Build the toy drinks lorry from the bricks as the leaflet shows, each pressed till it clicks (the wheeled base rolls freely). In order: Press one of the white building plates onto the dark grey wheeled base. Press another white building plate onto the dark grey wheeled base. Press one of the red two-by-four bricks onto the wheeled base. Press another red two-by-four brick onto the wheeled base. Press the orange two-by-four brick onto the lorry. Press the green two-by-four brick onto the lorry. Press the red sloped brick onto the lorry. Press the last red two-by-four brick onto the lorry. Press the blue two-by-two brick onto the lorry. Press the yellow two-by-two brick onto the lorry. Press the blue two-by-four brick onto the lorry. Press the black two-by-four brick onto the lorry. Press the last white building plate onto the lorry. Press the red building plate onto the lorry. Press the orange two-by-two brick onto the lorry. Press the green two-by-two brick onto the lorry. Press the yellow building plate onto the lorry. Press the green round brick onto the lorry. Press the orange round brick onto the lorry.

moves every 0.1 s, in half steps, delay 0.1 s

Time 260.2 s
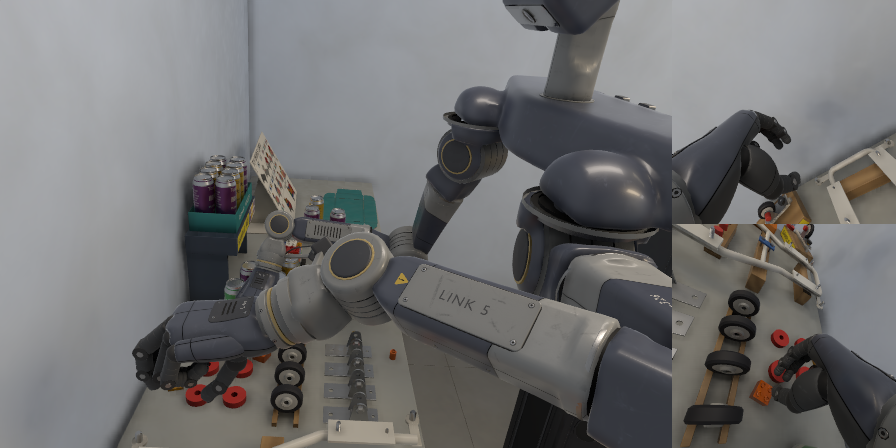C524 R469665464500600500465500406012t515533625i524561625m506560626r490540566l478540559e550624492 L465592346463593500593537500042t515481624i524425626m507425626r490460566l479461560e561545287

R500500522
R500498518
hold
hold
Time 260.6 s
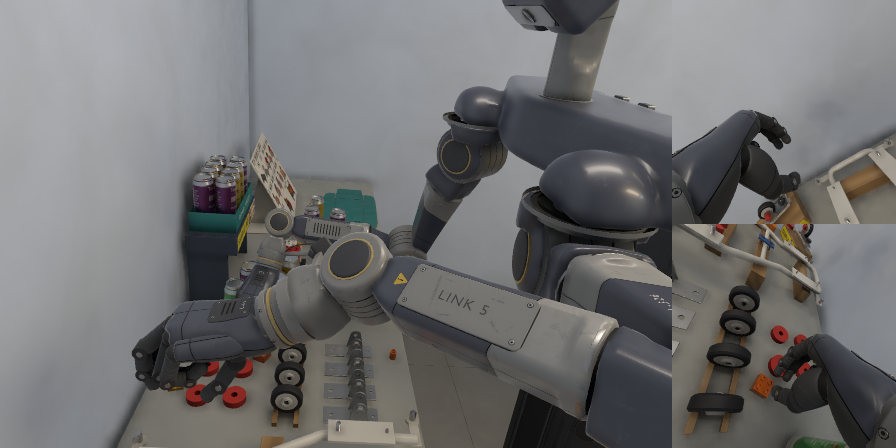C524 R468665467500600500465500406012t515533625i524561625m506560626r490540566l478540559e549624493 L465592346463593500593537500042t515481624i524425626m507425626r490460566l479461560e561545287

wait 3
R502500500
hold
hold
R502520498
R502542498
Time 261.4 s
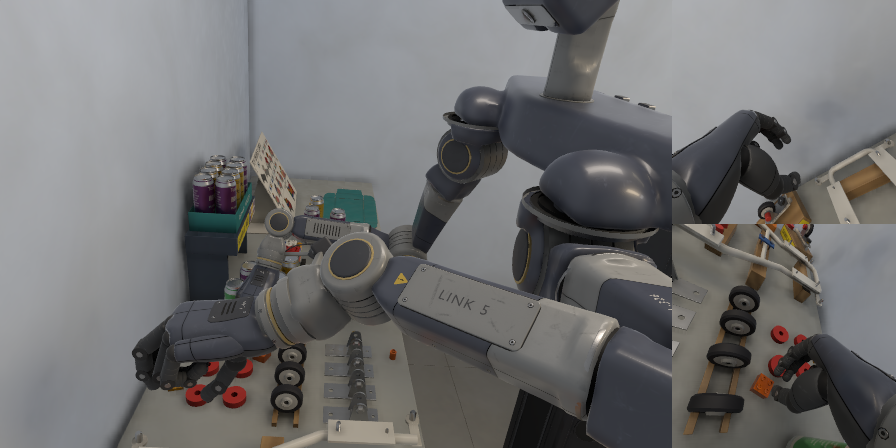C524 R468667466500600500465500406012t515533625i524561625m506560626r490540566l478540559e550624492 L465592346463593500593537500042t515481624i524425626m507425626r490460566l479461560e561545287

R502546498
R502538500
R502522500
hold
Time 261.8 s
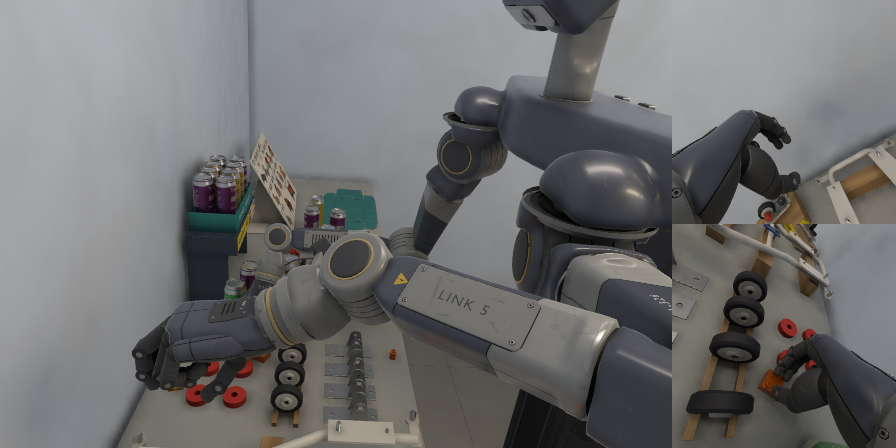C524 R468675466500600500465500406012t515533625i524561625m506560626r490540566l478540559e550625491 L465592346463593500593537500042t515481624i524425626m507425626r490460566l479461560e561545287

hold
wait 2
R502500502
R502504502
R502508502
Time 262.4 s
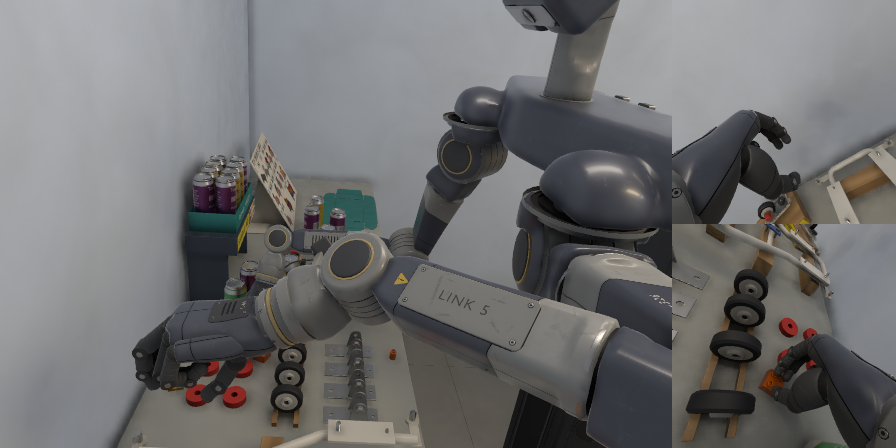C524 R468675466500600500465500406012t515533625i524561625m506560626r490540566l478540559e550625491 L465592346463593500593537500042t515481624i524425626m507425626r490460566l479461560e561545287

R502510500e499498506
R502512500
R502500502500500500500
hold
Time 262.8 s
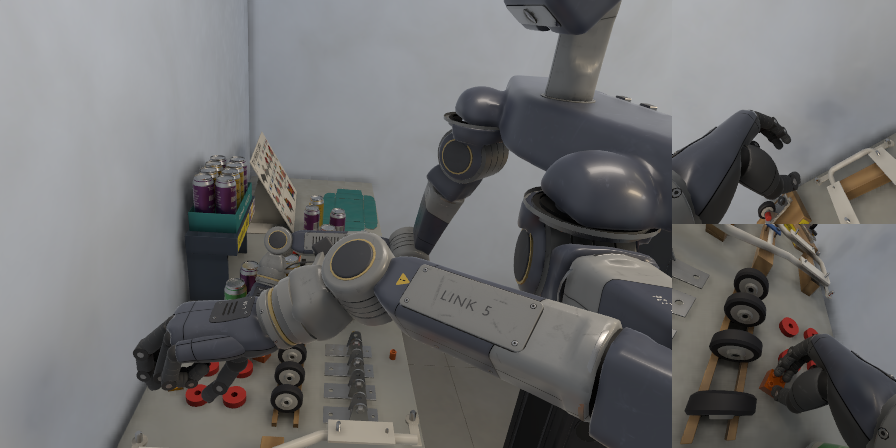C524 R468676466500600499465499406011t515533625i523560625m506559625r490540566l478540559e550625492 L465592346463593500593537500042t515481624i524425626m507425626r490460566l479461560e561545287

hold
R502500502
hold
hold
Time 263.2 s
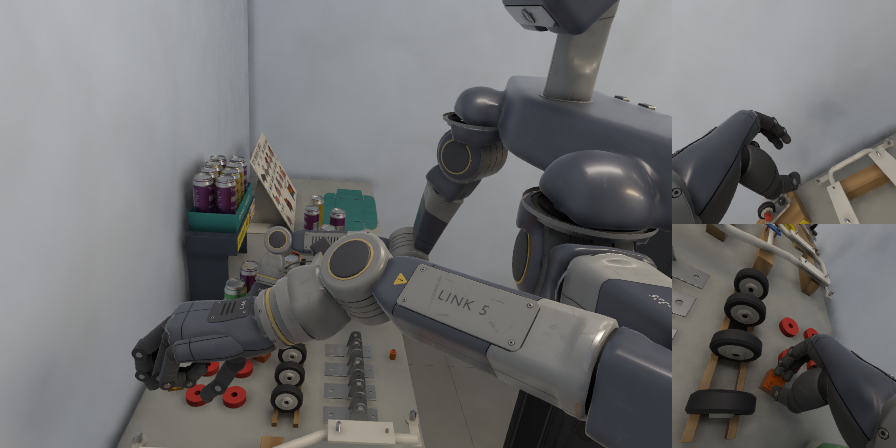C524 R468676466500600499465499406012t515533625i524560625m506560625r490540566l478540559e550625492 L465592346463593500593537500042t515481624i524425626m507425626r490460566l479461560e561545287

hold
R502502502m501501500
R502506502
R492506505
R479504510
R469504515
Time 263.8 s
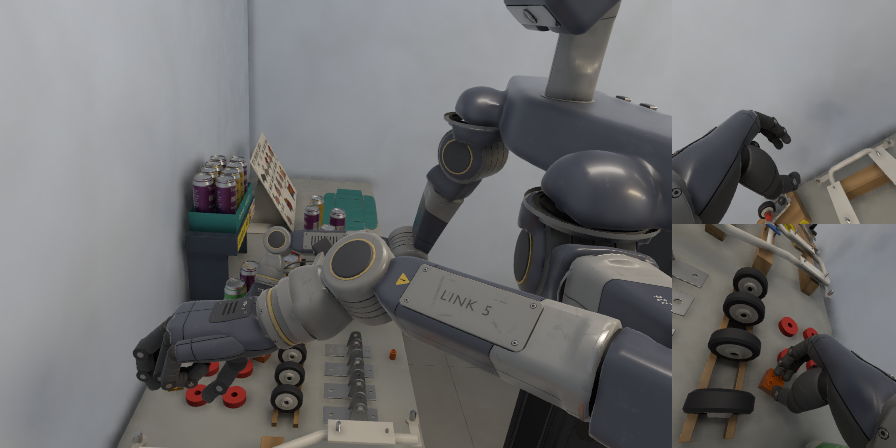C524 R466676467500600499465499406011t515533625i524560625m507560625r490540566l478540559e548624493 L465592346463593500593537500042t515481624i524425626m507425626r490460566l479461560e561545287

R467502515i500501501m499501501
R477498510m499500500
hold
hold
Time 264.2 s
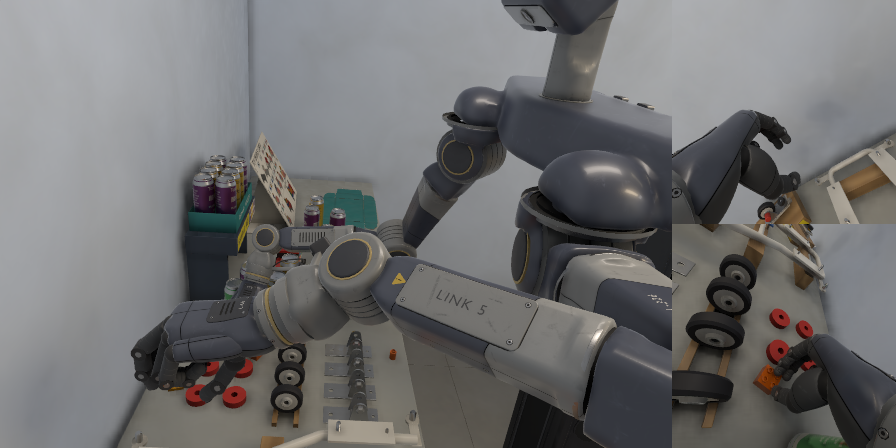C524 R461676469500600499465500406012t515533625i524560626m506561625r490540566l478540559e543621494 L465592347463593500593537500042t515481624i524425626m507425626r490460566l479461560e561545287

hold
R502480500t500498500i500502500m500502500
R502460500t500490500i500512500m500510500
R500448502t500481500i500519500m500518500
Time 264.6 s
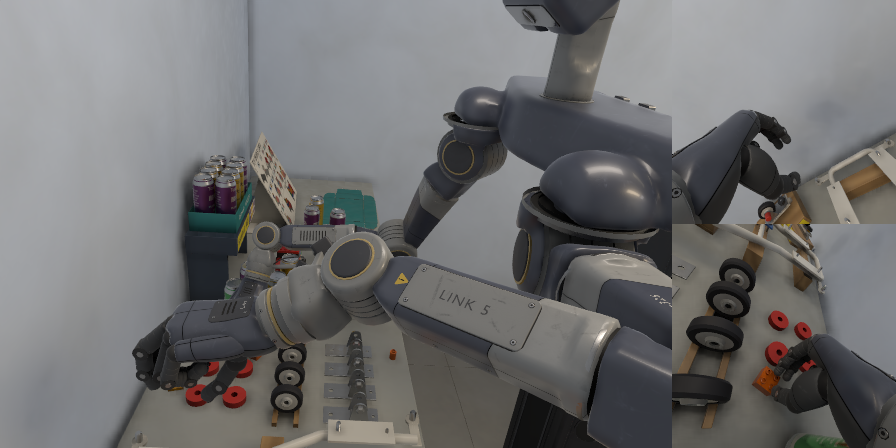C524 R461672469500600500465500406017t515531625i524563626m506563625r490540566l478540559e543621495 L465592346463593500593537500042t515481624i524425626m507425626r490460566l479461560e561545287

R502448502
R502466500m500510500
hold
hold
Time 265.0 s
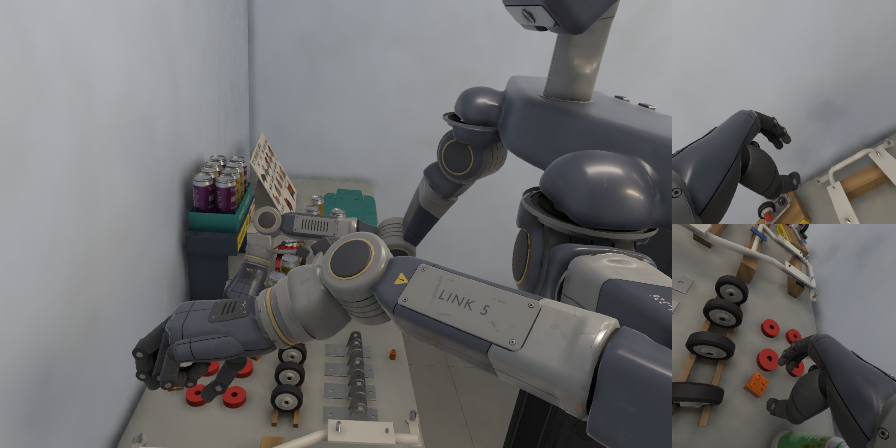C524 R461665469500600500465500406050t515515625i524580626m506579625r490540566l478540559e543621496 L465592346463593500593537500042t515481624i524425626m507425626r490460566l479461560e561545287

R502500502
R502498502t500503500i500497500m500497500
R502484500500508500500t500507499i500497499m500498499
R502474500500518500500t500503500m500497500
R504480500500534500500t500505500i500498500m500498500
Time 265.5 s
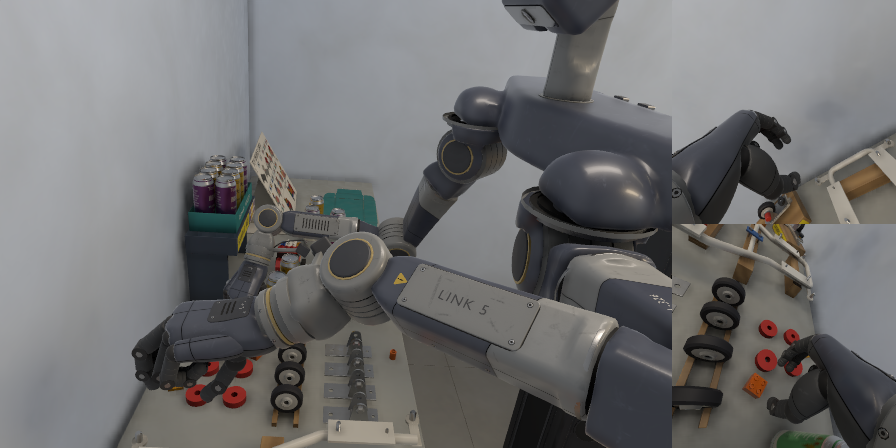C524 R461662469500600500459500409043t515519624i524577625m506577625r490540566l478540559e544621495 L465592346463593500593537500042t515481624i524425626m507425626r490460566l479461560e561545287

R504492500500550502500t500498500m500499500
R506500499500556500500
R506500499500558500500
R506500499502558500500t500499500i500501500
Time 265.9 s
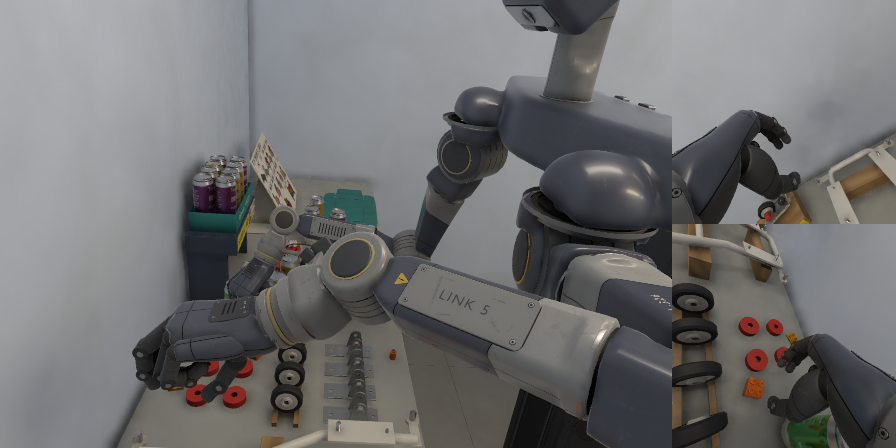C524 R462661468500600500426500432043t515517624i524576626m506576625r490540566l478540559e554627488 L465592346463593500593537500042t515481624i524425626m507425626r490460566l479461560e561545287

R506502499502558500500
R506504499500558502500
R506504499500558502500
R506504499500558500500
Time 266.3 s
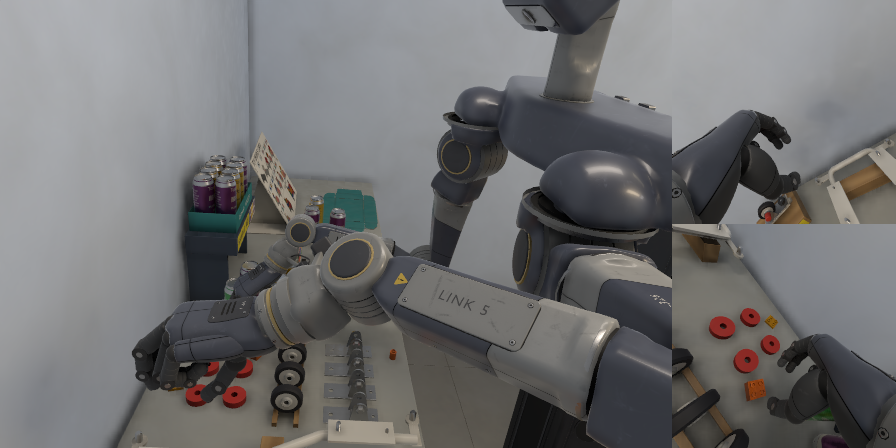C524 R463662468500600500404500471044t515517624i524577626m506576625r490540566l478540559e562630478 L465592346463593500593537500042t515481624i524425626m507425626r490460566l479461560e561545287

R506506499500558500500
R506510499500558500500
R506512499500558500500
R504512502502558500500
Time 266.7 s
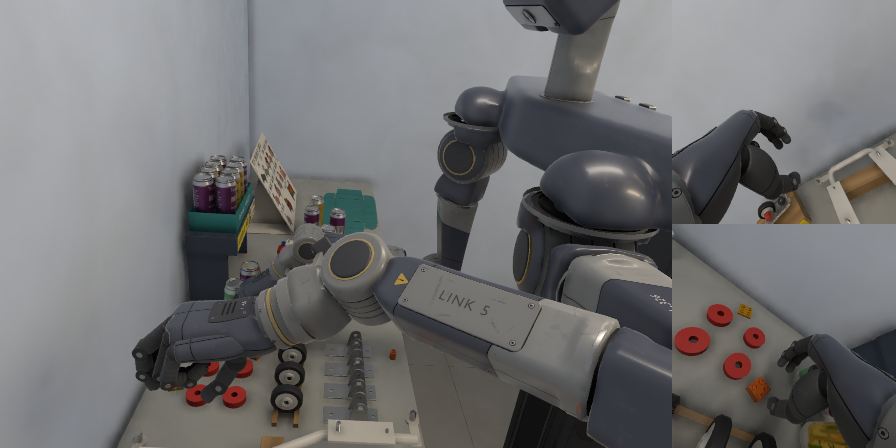C524 R464664468500600500401500514044t515517624i524577626m506576625r490540566l478540559e566631473 L465592346463593500593537500042t515481624i524425626m507425626r490460566l479461560e561545287

R504516502502556500500
R502522502500542502500
R502526502500526502500
R502518502500512500500
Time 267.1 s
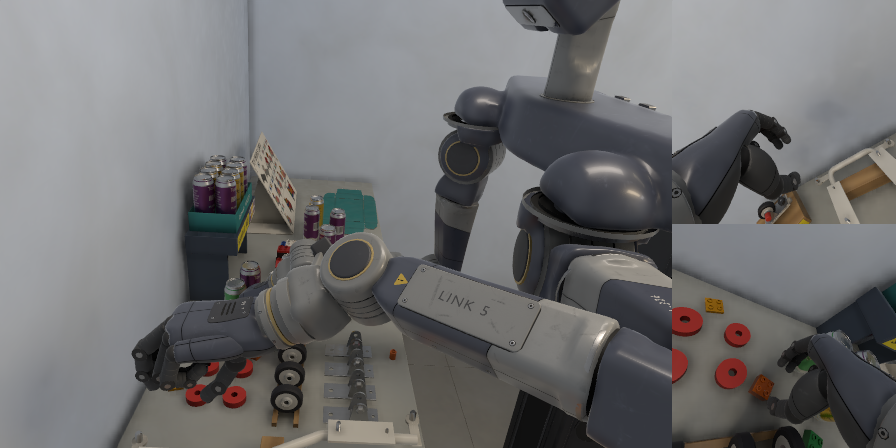C524 R464669468499600501411499545044t515517624i524577626m506576625r490540566l478540559e564631473 L465592346463593500593537500042t515481624i524425626m507425626r490460566l479461560e561545287

hold
hold
hold
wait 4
R502524502
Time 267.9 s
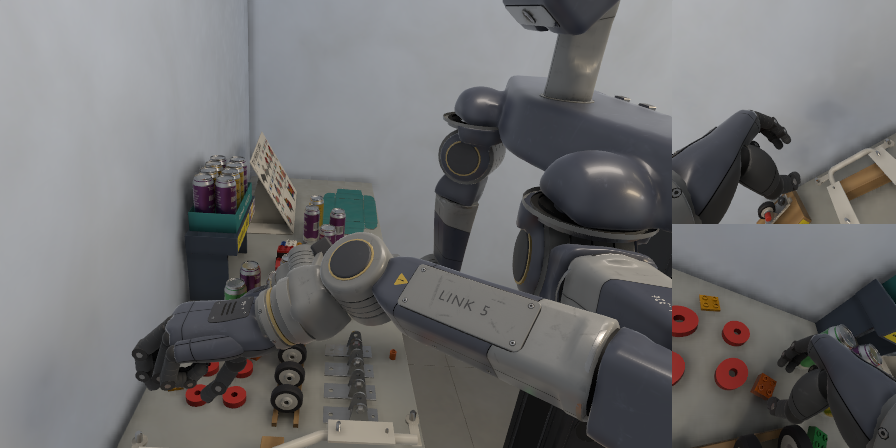C524 R464670468500600501411499546044t515517624i524577626m506576625r490540566l478540559e564631473 L465592346463593500593537500042t515481624i524425626m507425626r490460566l479461560e561545287

R502546504
R502548502
R502538502
R502524502
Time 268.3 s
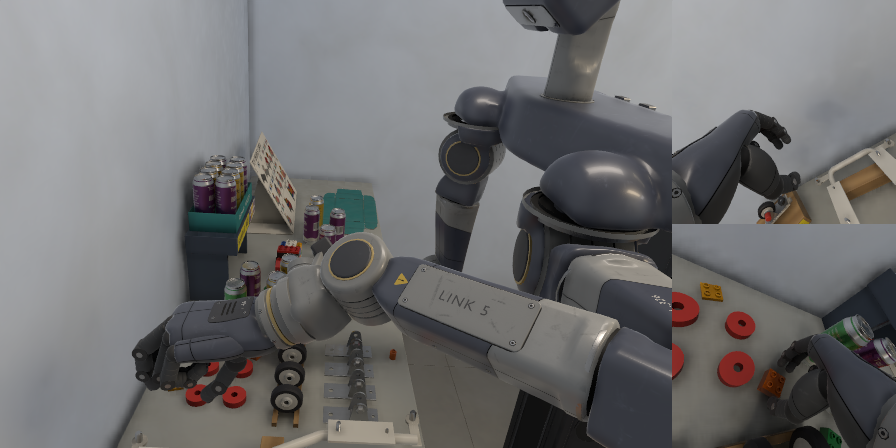C524 R464679468500600501411499546044t515517624i524577626m506576625r490540566l478540559e565631472 L465592346463593500593537500042t515481624i524425626m507425626r490460566l479461560e561545287

R502512502
R502504500
hold
hold
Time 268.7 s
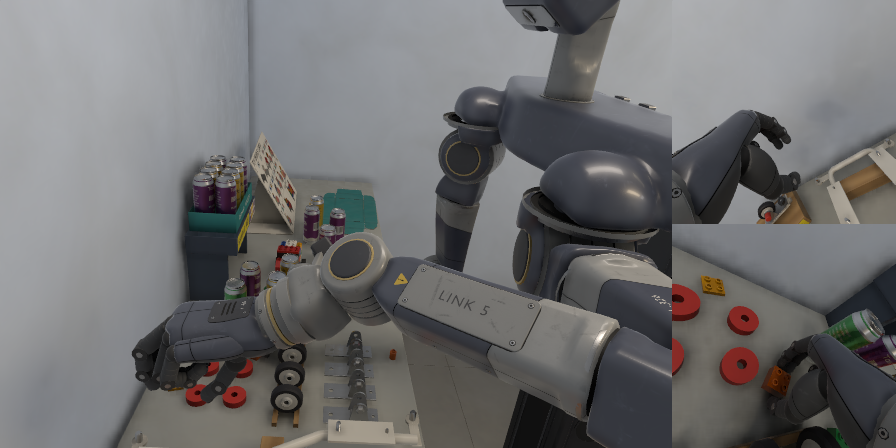C524 R464681468500600501411499546044t515517624i524577626m506576625r490540566l478540559e565631472 L465592346463593500593537500042t515481624i524425626m507425626r490460566l479461560e561545287

hold
Rt500505500i500494499m500496500
Ri500494499
Ri500495500
Rt500504500i500497500m500496500
Rt500504500i500497500m500496500
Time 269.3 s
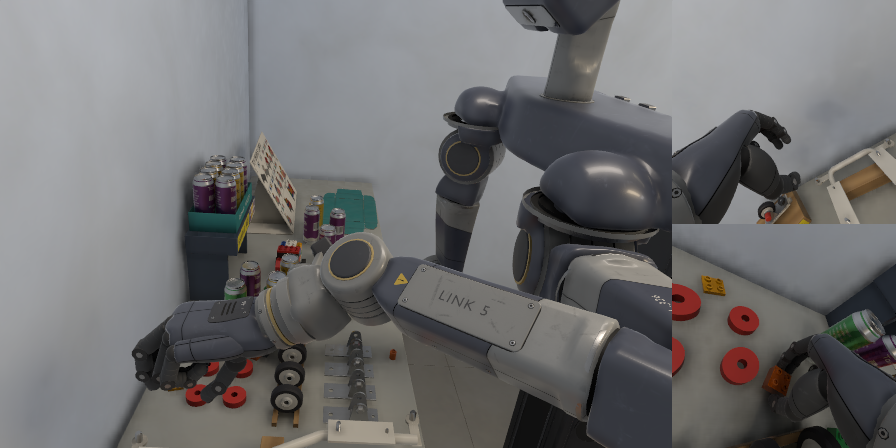C524 R464681468500600501411499546035t515522624i524571625m506572625r490540566l478540559e565631472 L465592346463593500593537500042t515481624i524425626m507425626r490460566l479461560e561545287

Ri500496500m500496500
Rt500504500i500496500m500496500
Rt500499500i500501500m500499500
Rt501513497i499495499m500495499r500500499l501500499
R502500502t503527491i498489497m500489496r500500497l501500498
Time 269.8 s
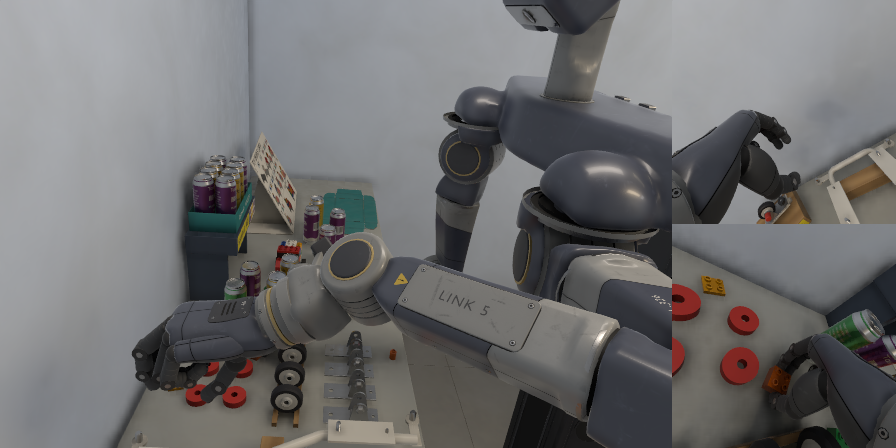C524 R464681468500600501411499546030t515523625i524569625m506568625r490540566l478540559e565631472 L465592346463593500593537500042t515481624i524425626m507425626r490460566l479461560e561545287

Rt504537485i498482495m499484493
Ri498482494m499483492r500500497l501500497
Rt503535486i498480494m499482492r500500497
Rl500500498
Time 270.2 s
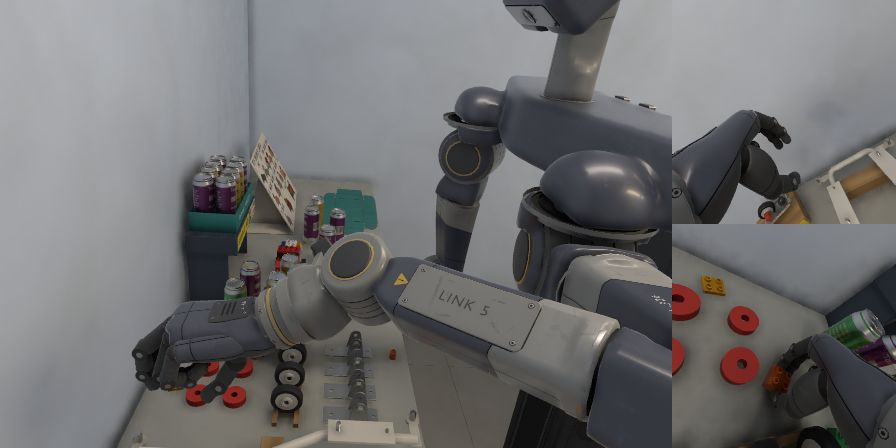C524 R464681468500600501411499546025t516527624i523568625m506568625r490540563l479540557e565631472 L465592346463593500593537500042t515481624i524425626m507425626r490460566l479461560e561545287

Rr500500497l500500498
Rt504535485i498481494r500500497l500500498
hold
R502484502r500501498l500501498
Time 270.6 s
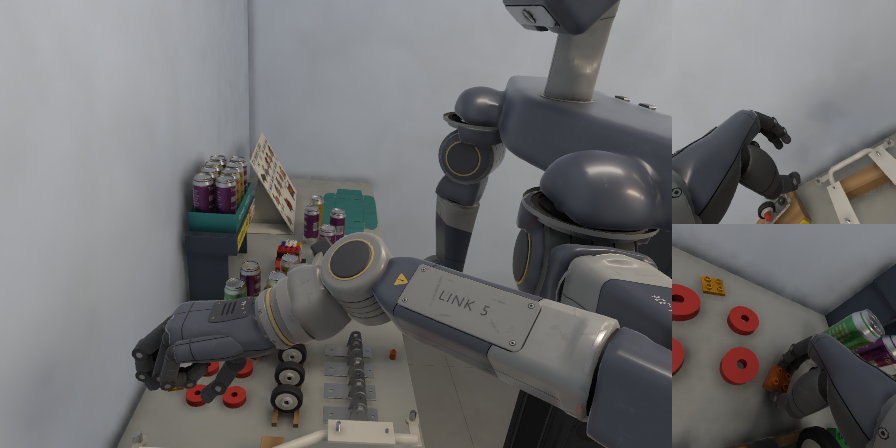C524 R464681468500600501411499546025t515527624i523567625m506567625r491540559l479540554e565631472 L465592346463593500593537500042t515481624i524425626m507425626r490460566l479461560e561545287

R502454502
R502422504500498500500e489498515
R503398510500494500500r499501499l500501498
R505392530500492500500
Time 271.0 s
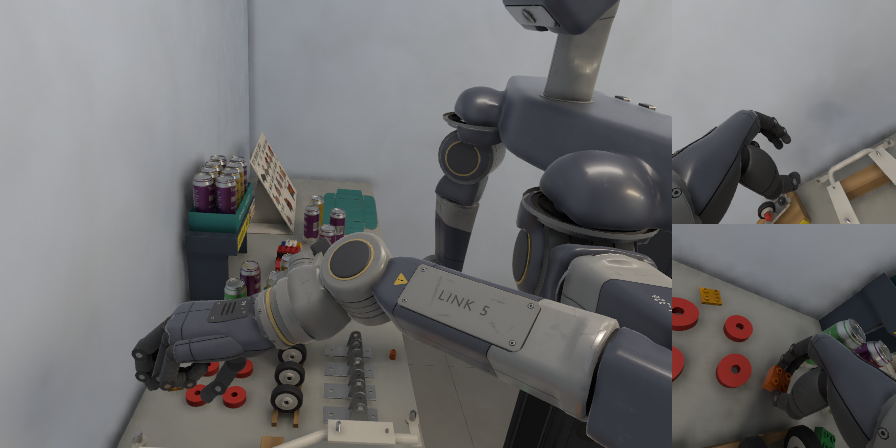C524 R464669469500600501411499545025t515527624i523567625m506567625r491541558l479541552e564631474 L465592346463593500593537500042t515481624i524425626m507425626r490460566l479461560e561545287

R507398552500488500500
R509412573500486498500t503535485r500501499
R511428591500488498500
R512442603500488500500
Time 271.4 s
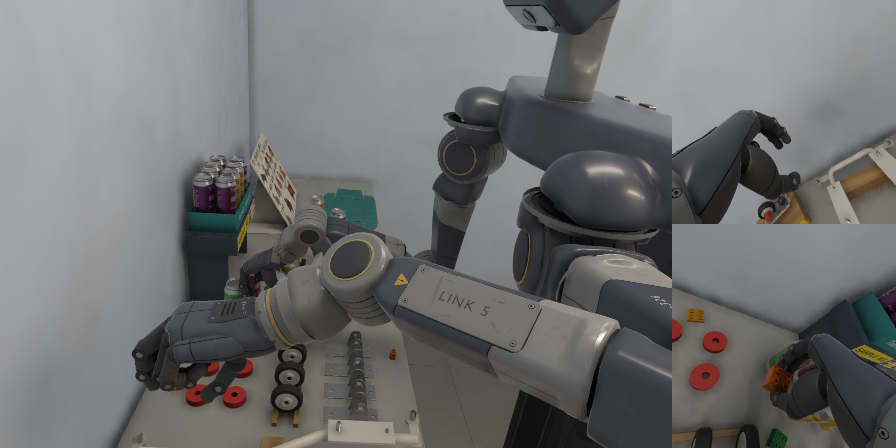C524 R466648481500600501407499537025t515527624i523567625m506567625r490542557l478542551e560630478 L465592346463593500593537500042t515481624i524425626m507425626r490460566l479461560e561545287

R514454609500488500500
R515464613500490500500
R515474615500490500500e488486547
R515482617500490500500e491482553
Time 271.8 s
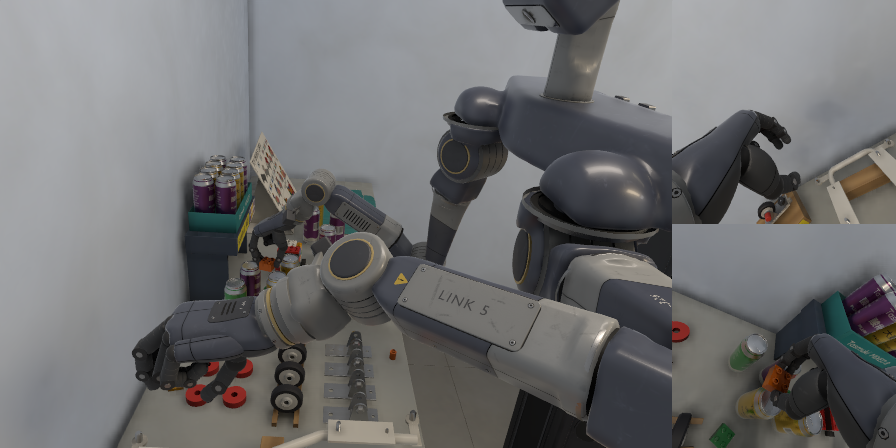C524 R468638505500600501404499529025t515527624i523567625m506567625r490542556l478542551e558628486 L465592346463593500593537500042t515481624i524425626m507425626r490460566l479461560e561545287

R515488619500490500500
R513494617500490502500
R513500617500490502500
R515508617502488500500
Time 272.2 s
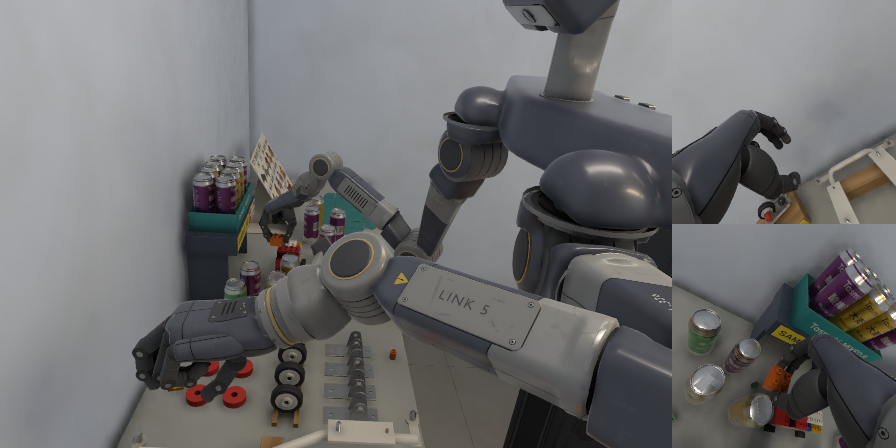C524 R471636531499600500402499521025t515527624i523567625m506567625r490542556l478542551e556623498 L465592347463593500593537500042t515481624i524425626m507425626r490460566l479461560e561545287

R515516615502488500500
R514530609500488500500
R514546605500486502500
R512556581502486502500
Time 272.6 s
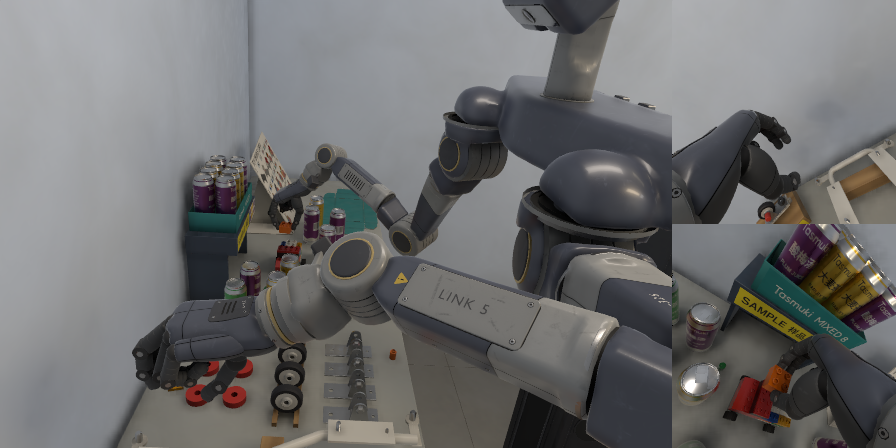C524 R474642556500600500401500512025t515527624i523567625m506567625r490542556l478542551e553616509 L465592347463593500593537500042t515481624i524425626m507425626r490460566l479461560e561545287

R508558547502488500500
R504546518502492500500
R502522502
hold
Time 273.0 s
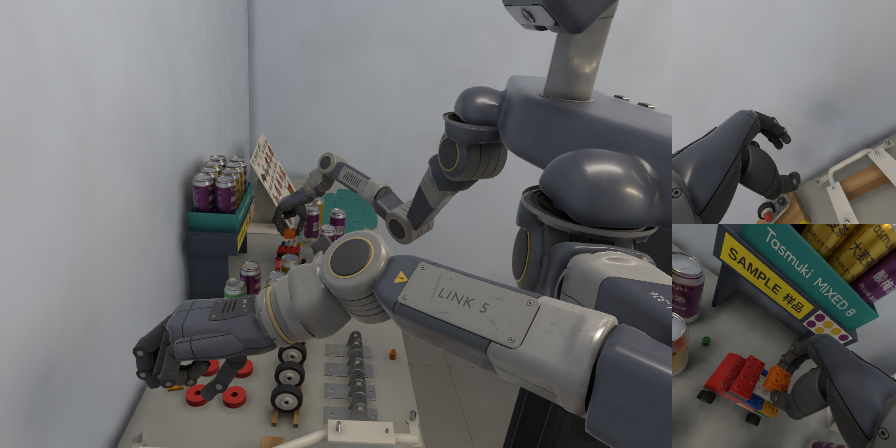C524 R475653566499600501400499504025t515527624i523567625m506567625r490542556l478542551e552614511 L465592347463593500593537500042t515481624i524425626m507425626r490460566l479461560e561545287

hold
hold
hold
hold
R502498498
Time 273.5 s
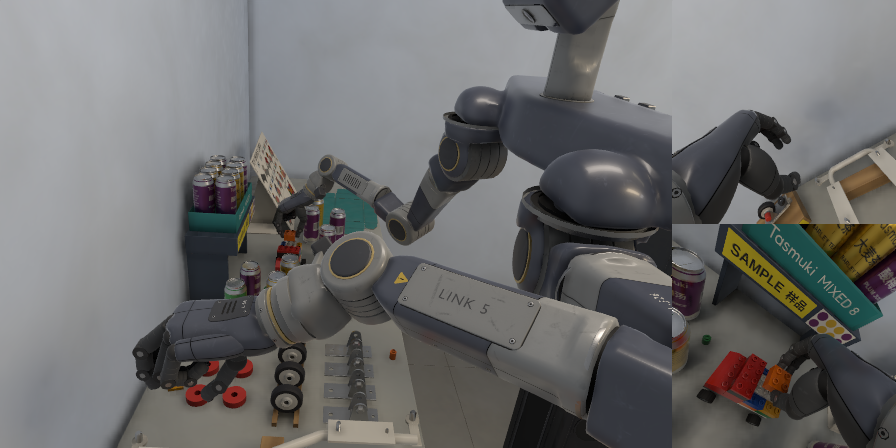C524 R475653565499600501400499504025t515527624i523567625m506567625r490542556l478542551e552614511 L465592347463593500593537500042t515481624i524425626m507425626r490460566l479461560e561545287

hold
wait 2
R504510500498500500500e505498506
R504522500496500500500
R504524500
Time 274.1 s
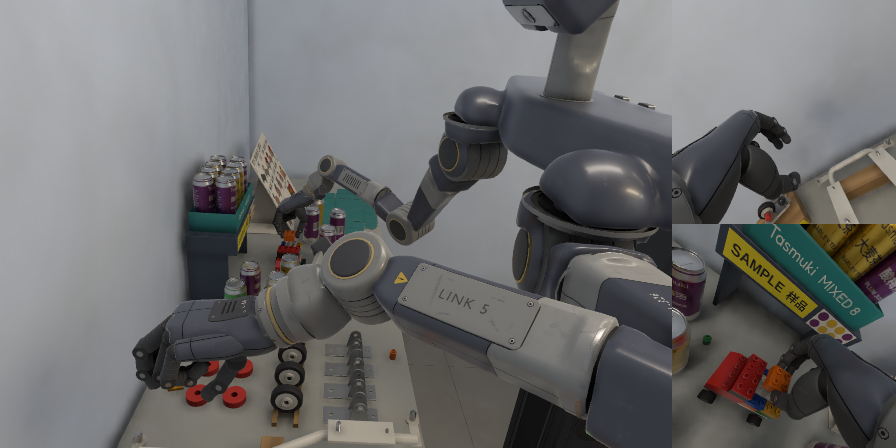C524 R475654565499600500400499504025t515527624i523567625m506567625r490542556l478542551e553614512 L465592347463593500593537500042t515481624i524425626m507425626r490460566l479461560e561545287

R502520498
R502512498
hold
hold
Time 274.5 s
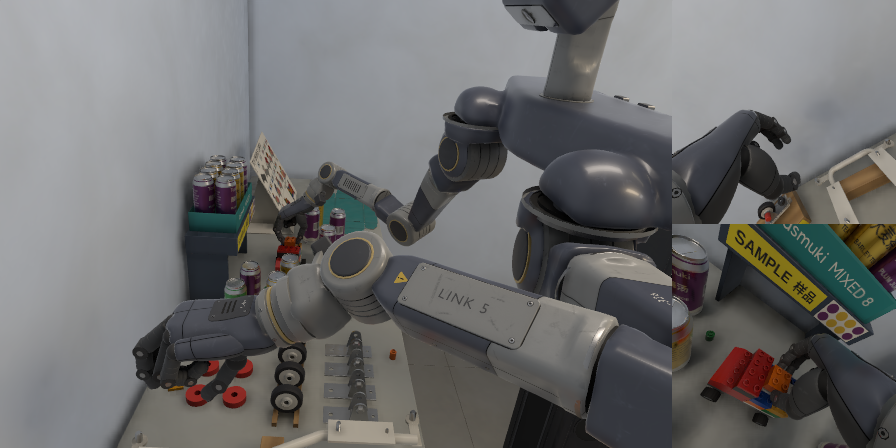C524 R475658565499600499400499504025t515527624i523567625m506567625r490542556l478542551e553615511 L465592347463593500593537500042t515481624i524425626m507425626r490460566l479461560e561545287

hold
R502500500
hold
R502502498
R502504498
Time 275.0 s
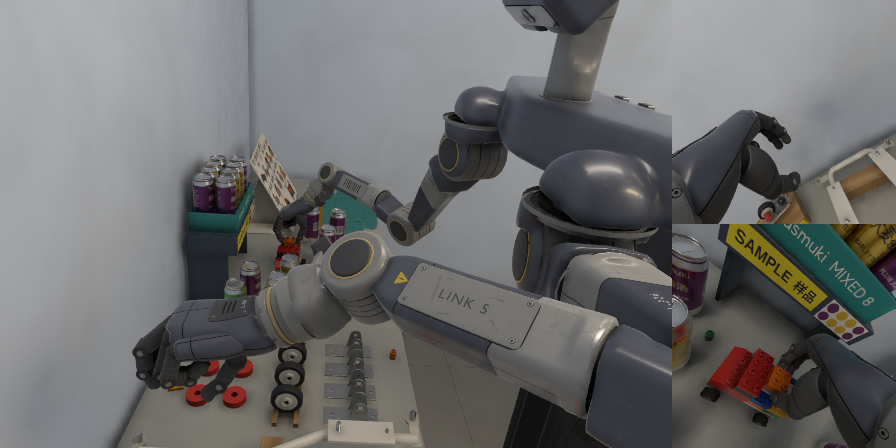C524 R475659565499600499400499504025t515527624i523567625m506567625r490542556l478542551e553615511 L465592347463593500593537500042t515481624i524425626m507425626r490460566l479461560e561545287

R504504500
hold
R502500500
hold
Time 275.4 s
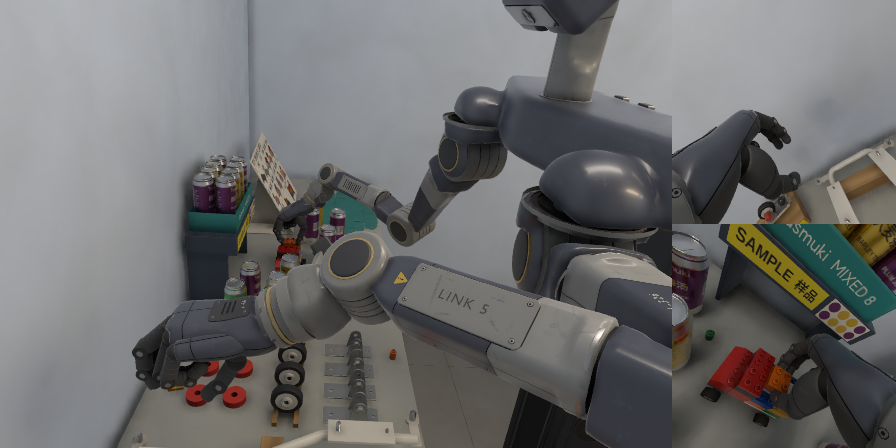C524 R475659565499600499400499504025t515527624i523567625m506568625r490542556l478542551e553615511 L465592347463593500593537500042t515481624i524425626m507425626r490460566l479461560e561545287

R502502500
hold
R504506498500498500500
R506510495
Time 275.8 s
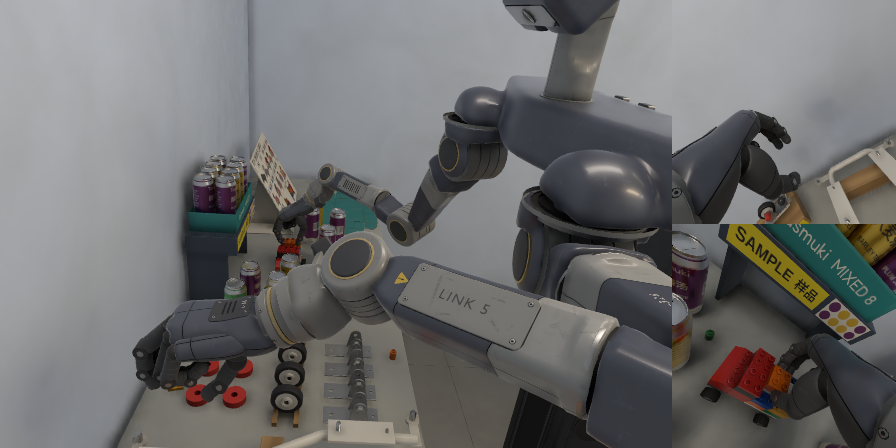C524 R475659565499600500400499503025t515527624i523567625m506568625r490542556l478542551e553615511 L465592347463593500593537500042t515481624i524425626m507425626r490460566l479461560e561545287

R506514495500500498500
R508518497
R508522497498500496500
R510524497
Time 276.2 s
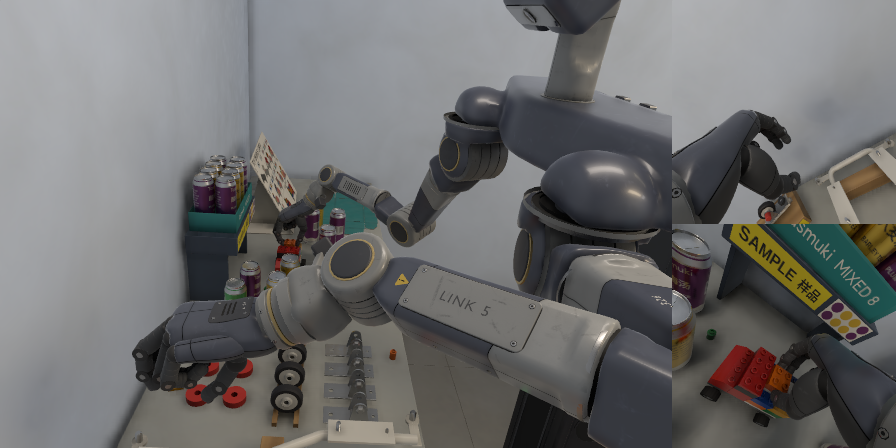C524 R475660564499600500400499503025t515528624i523568625m506568624r490542556l478542551e553615511 L465592346463593500593537500042t515481624i524425626m507425626r490460566l479461560e561545287

R512526497
R512530497
R512532497497498494500
hold
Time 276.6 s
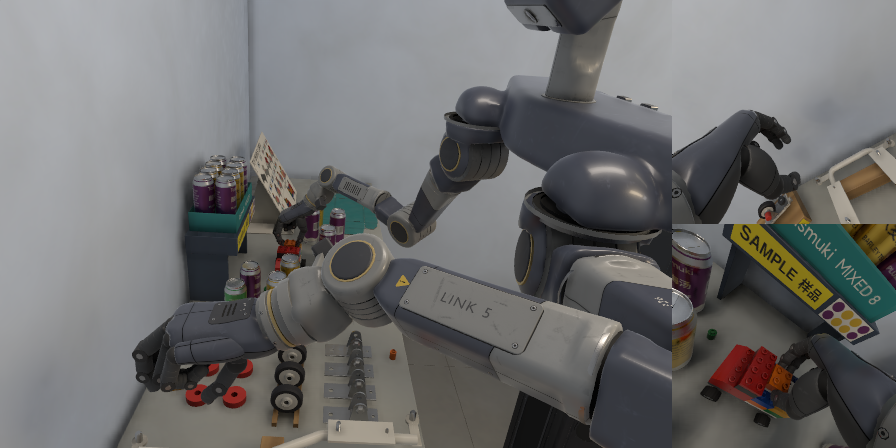C524 R475661564499600500400499503025t515528624i523568625m506568624r490542556l478542551e553615510 L465592346463593500593537500042t515481624i524425626m507425626r490460566l479461560e560545287

R502502504500500500500
hold
hold
hold
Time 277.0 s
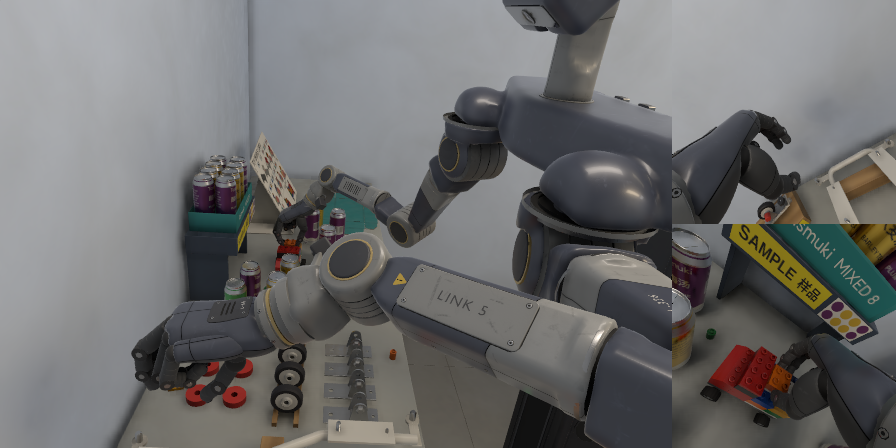C524 R475660565498600500400498503025t515528624i523568625m506568624r490542556l478542551e553615510 L465592347463593500593537500042t515481624i524425626m507425626r490460566l479461560e560545287

hold
hold
hold
hold
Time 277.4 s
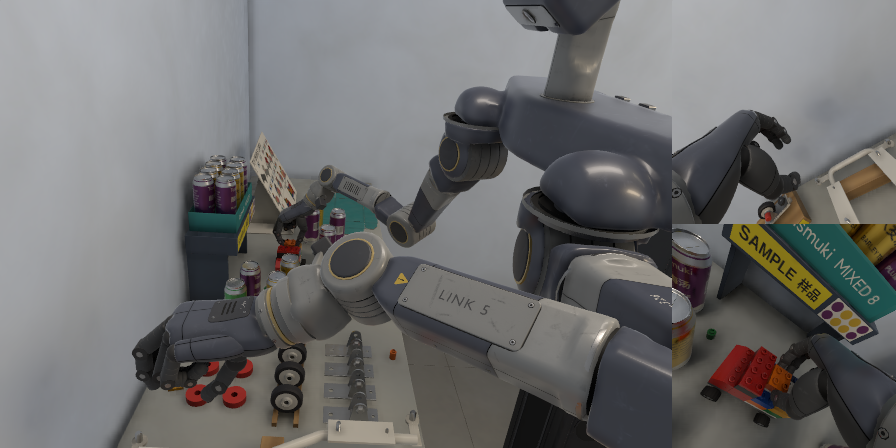C524 R475660565498600500400498503025t515528624i523568625m506568624r490542556l478542551e553615510 L465592346463593500593537500042t515481624i524425626m507425626r490460566l479461560e561545287

hold
R504506500498500498500t503524492i499488497m500488496r500501500
Rt501506499i500497500m500497500r500501500
R504502500500500498500t500499500i500501500m500501500r500499500
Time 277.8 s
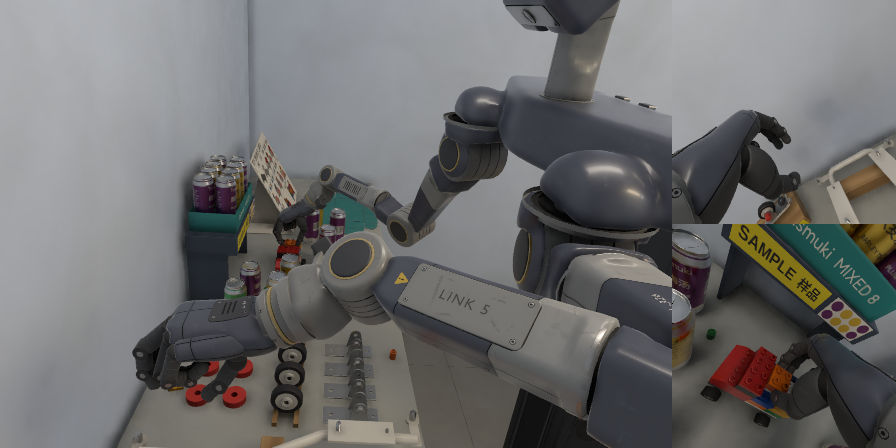C524 R475660565499600499400499503026t515527624i523569626m506568625r490543556l478542551e553615511 L465592346463593500593537500042t515481624i524425626m507425626r490460566l479461560e561545287

R504498500t500498500i500502500m500502500r500499500
R504496500t500497500i500503500m500503500
R504490500t500493500i500505500m500505500r500500501l500500501
R502468500t500493500i500506500m500507500r500500503l500499503
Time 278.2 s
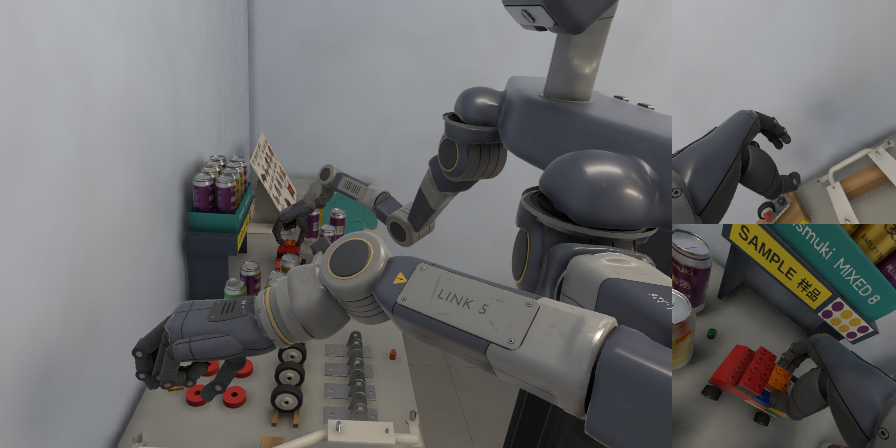C524 R476660565500600499400500503034t515524624i524572626m506572625r490542557l478542551e553615511 L465592347463593500593537500042t515481624i524425626m507425626r490460566l479461560e561545287

R502448500i500504499m500505500r500499504l501497504
R502460500i500500499m500501500r500499507l501498505
Ri500499500m500498500l500499503
R500498500r500500504l500500502
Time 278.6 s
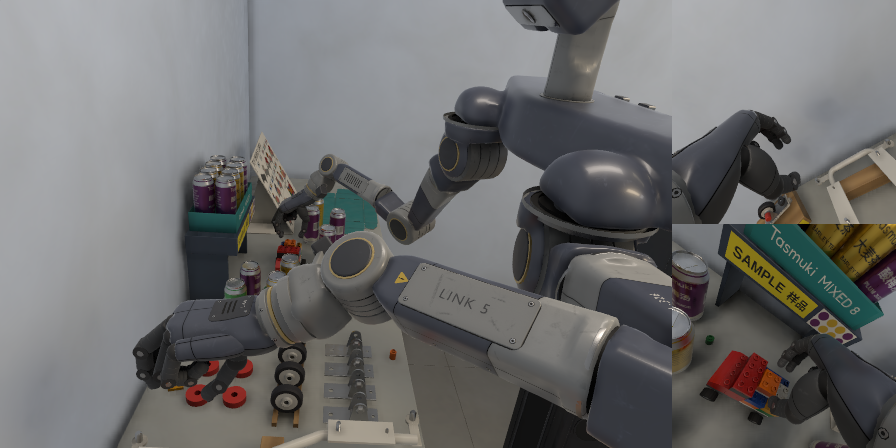C524 R476653565499600499400499503042t515519624i523575625m506576625r490540563l479539556e553614512 L465592347463593500593537500042t515481624i524425626m507425626r490460566l479461560e561545287

Rl500500502
Rr500500502
Rl500500502
R504482498500504500500l500500502
R502454498500510500500
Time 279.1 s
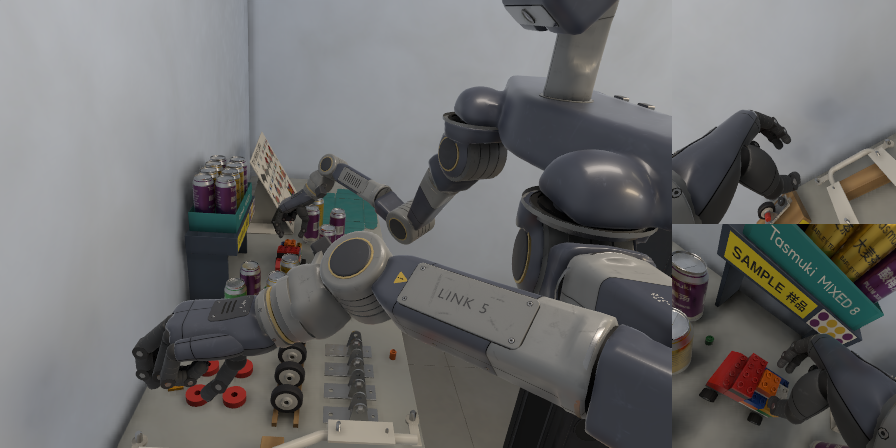C524 R475652565500600499400500504042t515518624i523575626m506575625r490540566l478539558e553614512 L465592347463593500593537500042t515481624i524425626m507425626r490460566l479461560e561545287

R501422492502524500500
R504398480504540500500
R507392463504552498500
R507398447504558498500
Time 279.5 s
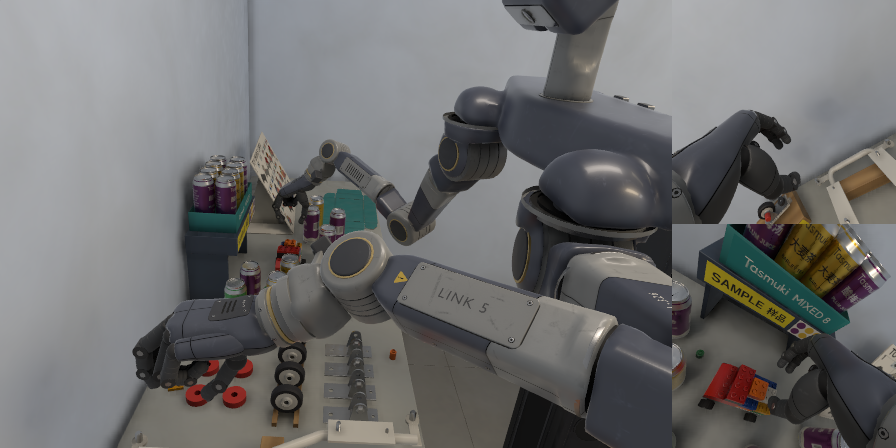C524 R476634562500600501404499526042t515518624i523575626m506575625r490540566l478539560e553616510 L465592347463593500593537500042t515481624i524425626m507425626r490460566l479461560e561545287

R510412433504560498500
R513428420504560496500e481502488
R514444412504560496500
R515458404502560496500
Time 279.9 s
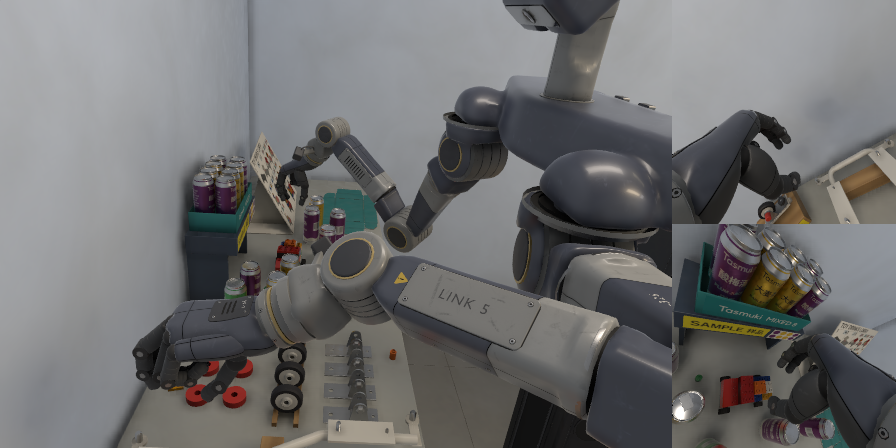C524 R478616547503600504425499566042t515518624i523575626m506575625r490540566l478539560e549617506 L465592347463593500593537500042t515481624i524425626m507425626r490460566l479461560e560544287

R514476414502550496500
R510490439502534496500
R508500457500524496500
R505500465500520498500e471504473
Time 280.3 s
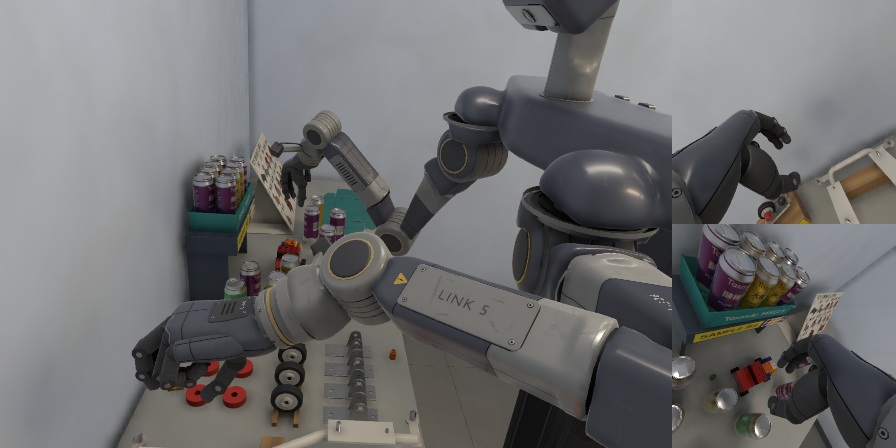C524 R480611531505600504451499587042t515518624i523575626m506575625r490540566l478539560e543617502 L465592346463593500593537500042t515481624i524425626m507425626r490460566l479461560e561545287

R503500466500520498500e456516434
R505502463500520498500e446520399
R510510455500524496500e455516386
R513518445499530494500e469510384
